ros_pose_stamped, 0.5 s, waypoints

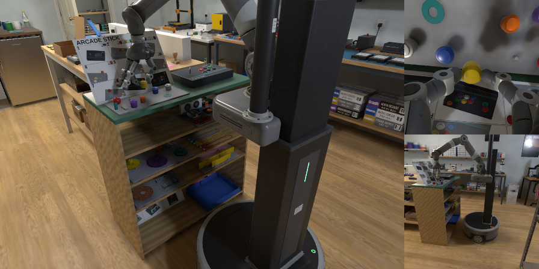R 595 235 960, 0 0 -100, -14 99 0, 28, tips 0 -27 175, 30 110 169, 0 24 178, -30 108 170. Base. Camera -544 697 1335, 72 -50 -49, -58 -82 -2
pose: {position: {x: 0.5948, y: 0.2347, z: 0.9599}, orientation: {x: -0.070, y: 0.998, z: 0.000, w: 0.000}}
gripper: {position: 0.0277}
thumb: {thumb_x: 0.0000, thumb_y: -0.0267, thumb_z: 0.1754}
index: {index_x: 0.0303, index_y: 0.1095, index_z: 0.1686}
middle: {middle_x: 0.0000, middle_y: 0.0242, middle_z: 0.1775}
ring: {ring_x: -0.0303, ring_y: 0.1084, ring_z: 0.1700}
base: {forward: 0.0000, left: 0.0000, turn_left: 0.000}

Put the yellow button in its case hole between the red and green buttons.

pose: {position: {x: 0.6037, y: 0.1251, z: 1.0136}, orientation: {x: 0.035, y: 0.999, z: -0.001, w: -0.001}}
gripper: {position: 0.0130}
thumb: {thumb_x: 0.0000, thumb_y: -0.0183, thumb_z: 0.1734}
index: {index_x: 0.0303, index_y: 0.0983, index_z: 0.1752}
middle: {middle_x: 0.0000, middle_y: 0.0118, middle_z: 0.1736}
ring: {ring_x: -0.0303, ring_y: 0.1077, ring_z: 0.1701}
base: {forward: 0.0001, left: 0.0000, turn_left: 0.000}
